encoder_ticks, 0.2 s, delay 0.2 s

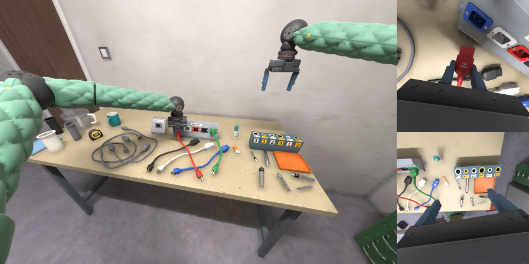R joints 123 51 -107 92 -70 98 -141, 800 -363 373, 0 0 -100, 0 -100 0, 110. L joints 107 34 -116 97 -86 70 -111, 847 135 73, 13 4 -99, 14 -99 -2, 34. Torso joints 562. Camera 153 0 542, 84 1 -55, 1 -100 0
3447,2634,832,3093,1251,3167,442,110,3263,2430,727,3146,1071,2844,783,34,562

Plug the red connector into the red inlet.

3447,2633,832,3094,1251,3167,443,110,3245,2361,769,3047,1219,2948,608,24,562
